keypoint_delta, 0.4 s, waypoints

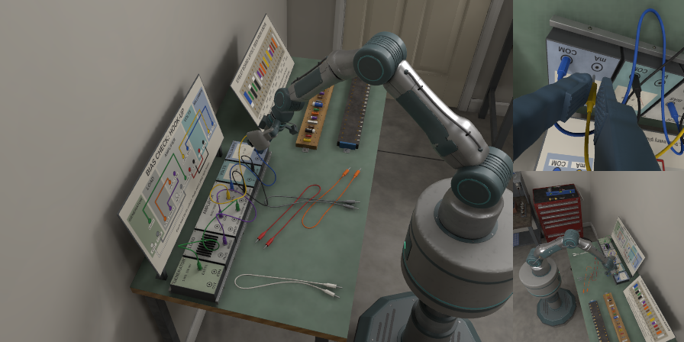R -51 1223 1243, -42 91 5, -26 -7 -96, 10. Base. Camera 1328, -4 73 68, 100 5 0

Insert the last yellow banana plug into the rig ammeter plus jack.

R500508498497499491502500510
